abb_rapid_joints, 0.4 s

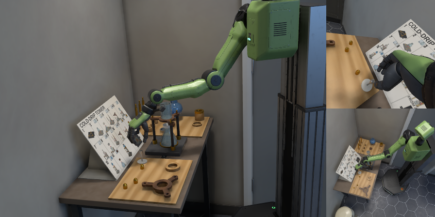R joints 32 -9 55 -51 -12, 653 -52 110, 0 0 -100, 97 25 0, 28, tips 15 25 124, 24 68 125, 6 68 125, -10 40 67. Torso joints 800. Base. Camera 719 1469 780, -12 -94 -32, -99 15 -8
MoveAbsJ [32.4,-8.5,55.1,-51.4,-12.1], vmax, fine, tool0;
g_MoveTo 27.9;
Set_thumb [14.7,25.4,124.3];
Set_index [23.5,68.2,125.3];
Set_middle [6.2,68.4,125.4];
Set_ring [-9.8,40.0,66.5];
Set_torso [799.7];
Set_base [0.0,0.0,0.0];

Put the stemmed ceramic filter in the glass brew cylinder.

MoveAbsJ [34.4,-8.0,43.8,-42.1,-11.1], vmax, fine, tool0;
g_MoveTo 27.8;
Set_thumb [14.6,25.5,124.6];
Set_index [23.6,68.4,125.3];
Set_middle [6.1,68.3,125.6];
Set_ring [-9.8,40.0,66.6];
